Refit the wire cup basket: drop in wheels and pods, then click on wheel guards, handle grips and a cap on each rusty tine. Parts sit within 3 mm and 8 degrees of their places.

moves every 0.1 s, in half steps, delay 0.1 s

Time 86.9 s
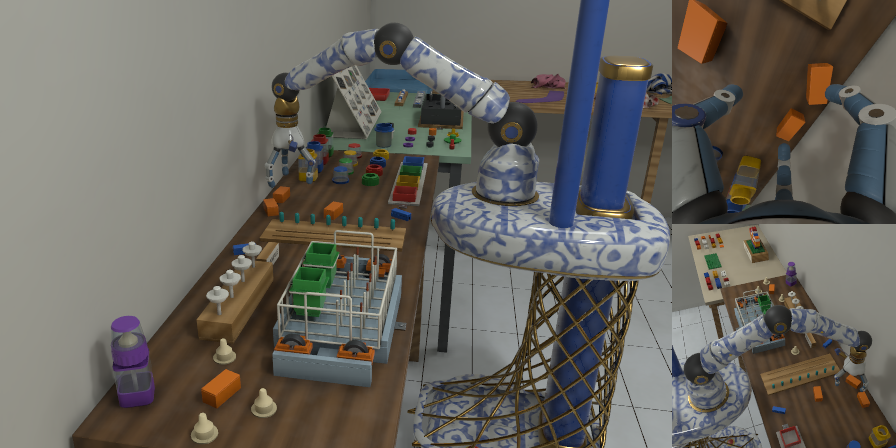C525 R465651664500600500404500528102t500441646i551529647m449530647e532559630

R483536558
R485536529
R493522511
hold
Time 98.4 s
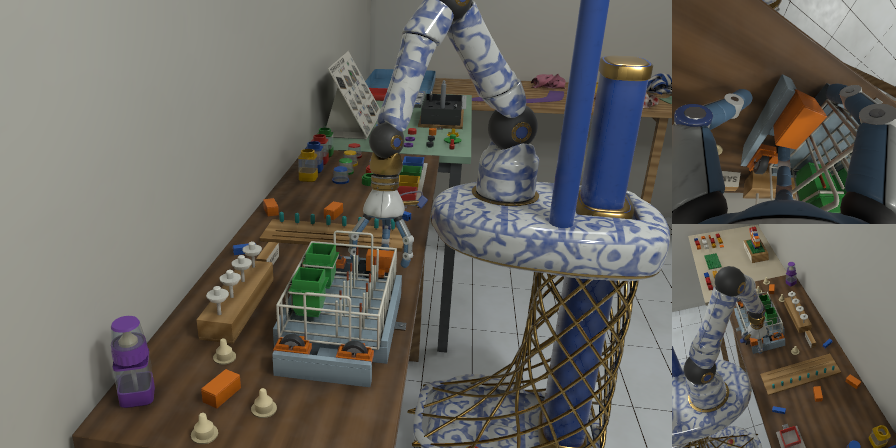C525 R524659556497599484481484403094t500451647i550528647m450529646e559529597

Rt500499500i496498500m504498500
Ri496498500m504497500
Ri496498500m504497500
R500496500t500494500i501501500m499501500
R500476504t500491500i505503500m495503500
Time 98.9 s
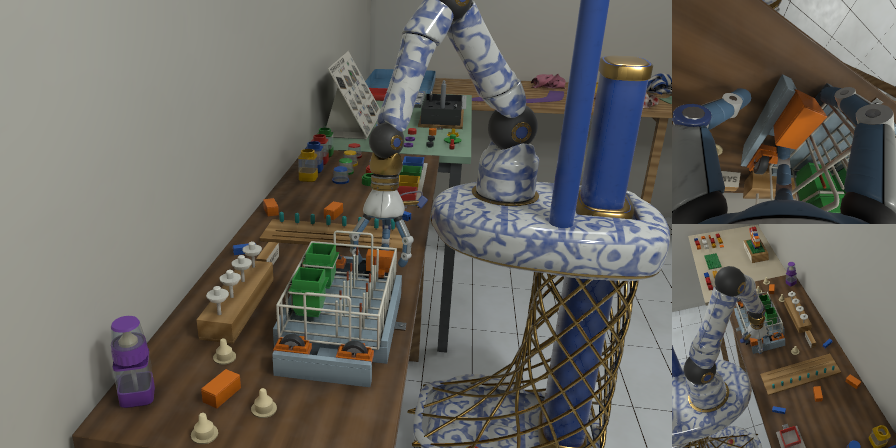C525 R524658556497599484481484403090t500449647i546527647m453527646e559529597

R499456514500502500500m496503500
R495438540501514497500
R488434564501528495500
R477458593502548492500m499500500
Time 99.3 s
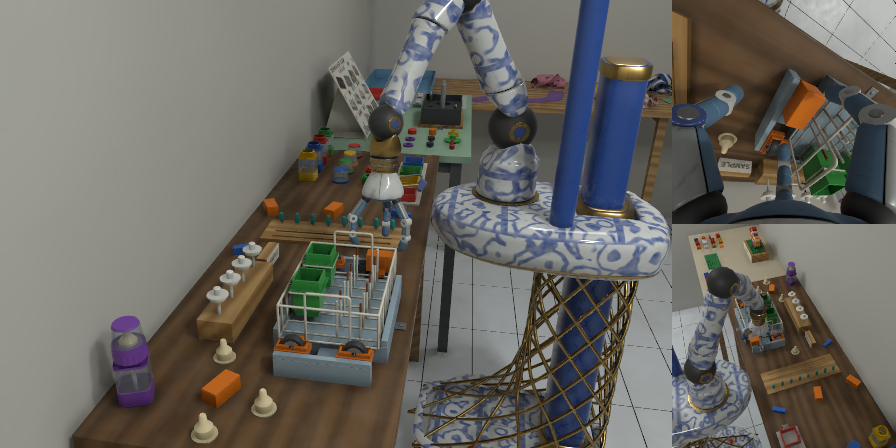C525 R523648562497599484473484405101t500441647i551529647m450529646e566524601

R466488614504564491500
R460508624506572490500
R461516626507576489500
R461520626506576490500
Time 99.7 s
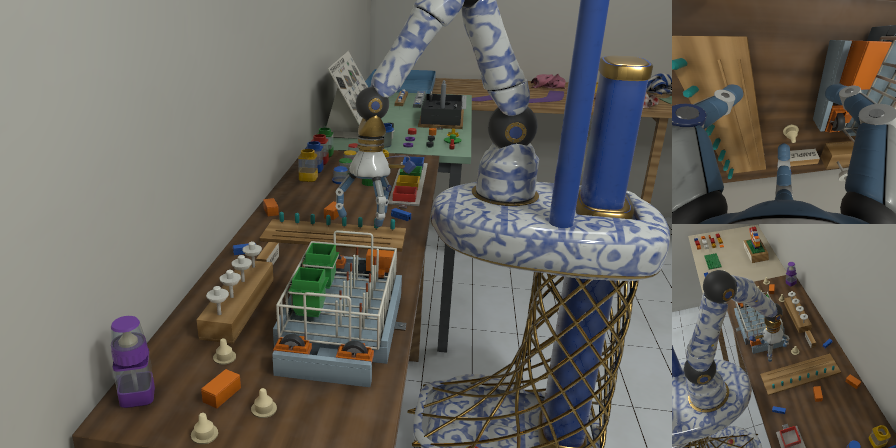C525 R516646587498599488432490428102t500441647i551530647m449529646e571522607

R461520626507576492500
R459520627508576493500
R461522626508576493500
R462522627509576495500
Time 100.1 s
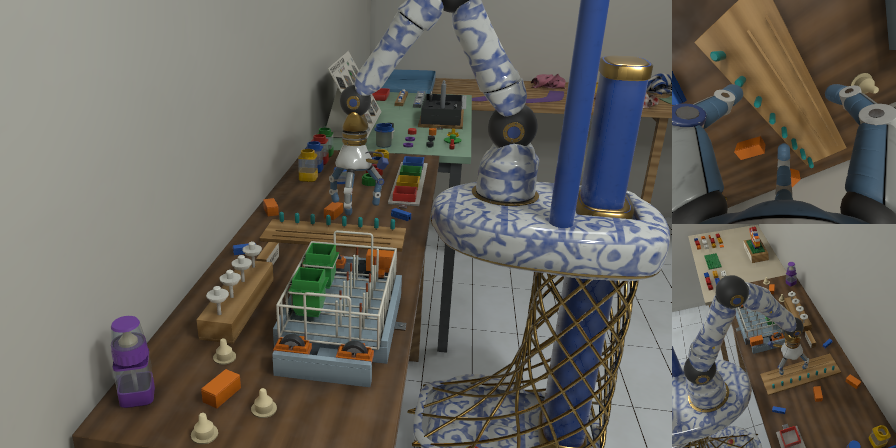C525 R508650614499600493403497477102t500441647i551530647m449529646e564525613

R462522623510574497500
R465524612508566498500
R469526596506558499500
R478532566504540500500
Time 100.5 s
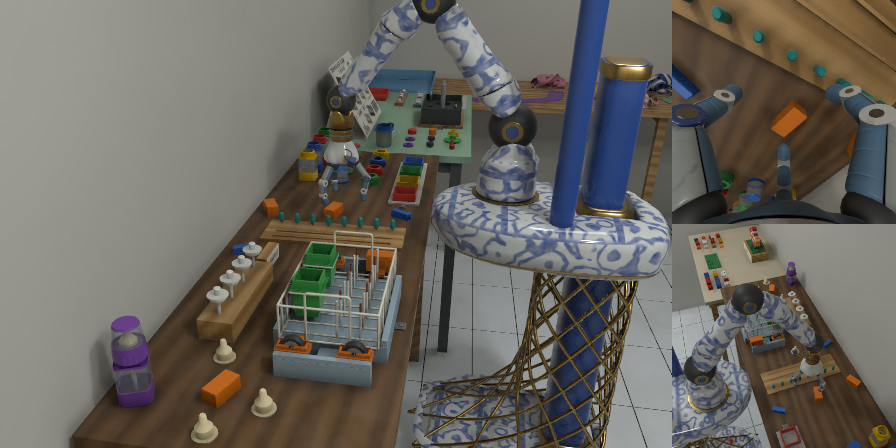C525 R501655640500600498404501528102t500441647i551530647m449529646e554532619

R489534534504520500500
R495522512
hold
R500500500
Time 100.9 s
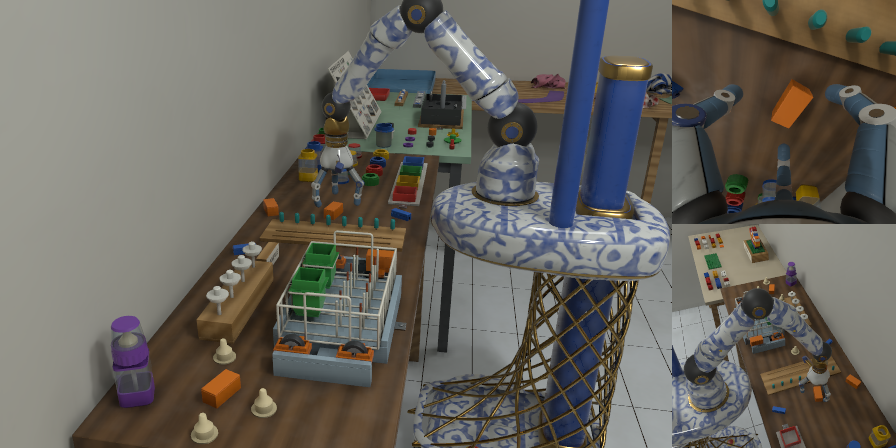C525 R499660647500600500409500542102t500441647i551530647m449529646e548537622

hold
hold
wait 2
R502516499t500503500i498499500m503498500
R502534499t500505500i496497500m505497500
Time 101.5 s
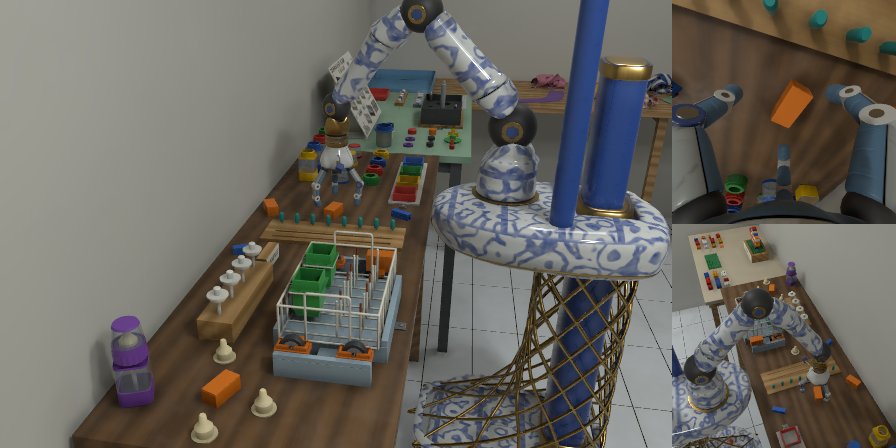C525 R499661647500600500409500542102t500441647i551530647m449529646e548537622

R500538500
R502534499t500503500i496497500m505497500
R502518499i495498500m505498500
R500506500t500501500i495498500m505498500
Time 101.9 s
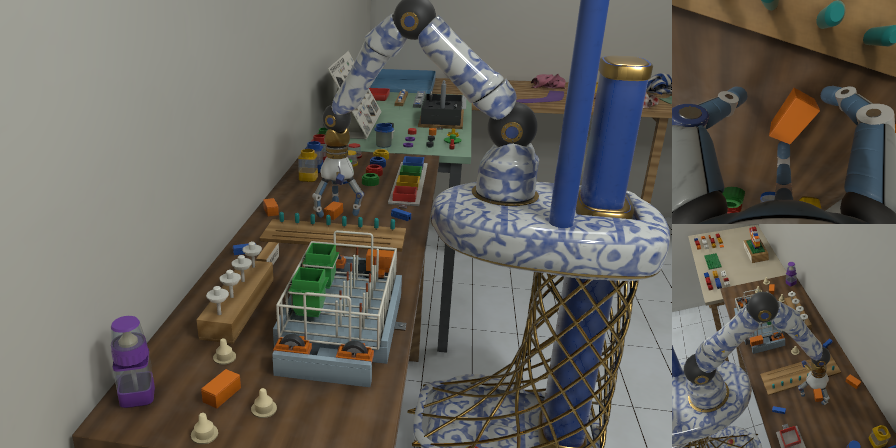C525 R499668647500600500409500541089t500446647i546526647m456526646e544541624

Rt500502500i495498500m505498500
Rt500504500i496497500m504497500
Rt500505500i496497500m504497500
Rt500505500i496497500m504497500
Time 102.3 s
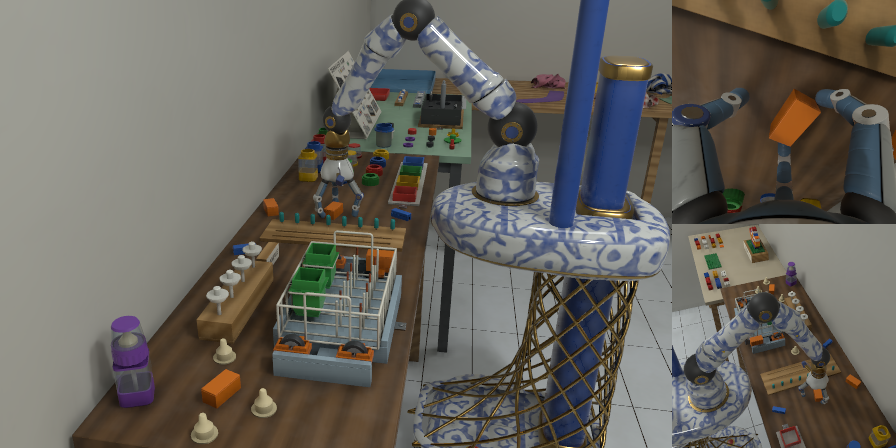C525 R499669647500600500409500541080t500449647i541524647m460523646e544542624

Rt500505500i496498500m504498500
Rt500505500i496498500m504498500
Rt500505500i496498500m504498500
Rt500505500i500501500m500501500
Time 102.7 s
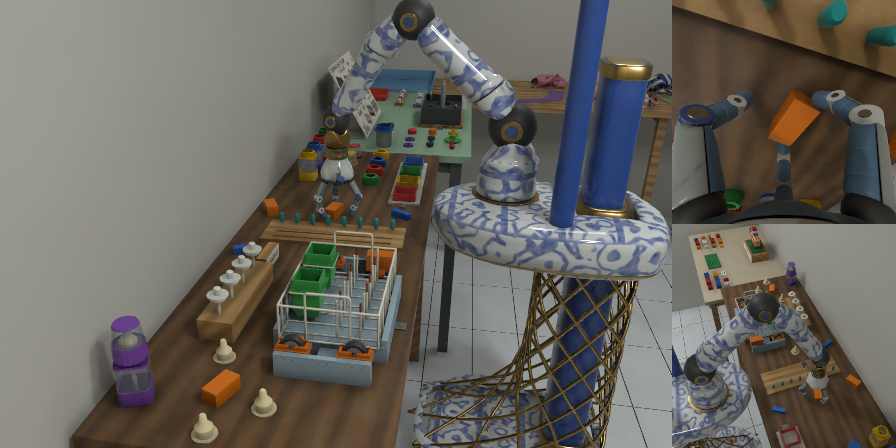C525 R499669647500600500409500541071t500456647i538521647m463521646e544542624

Rt500505500i500501500m499501500
Rt500505500
Rt500505500
Rt500505500
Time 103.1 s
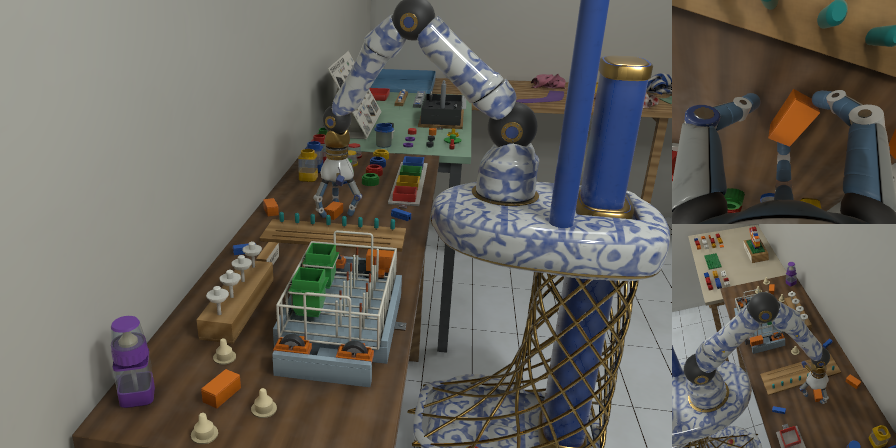C525 R499669647500600500409500541068t500462647i538522647m462521647e544542624

Rt500505500
Rt500505500
Rt500505500
Rt500505500
